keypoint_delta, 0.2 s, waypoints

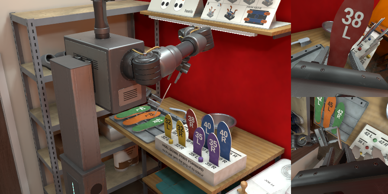R 131 622 1731, -41 91 11, 87 42 -24, 32. L 53 778 1765, 87 43 -24, -24 -6 -97, 64. Base. Camera 1722, -1 39 92, 100 4 0

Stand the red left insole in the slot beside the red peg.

R499499500501501502501501501 L500500500502500508498499491 B500500500
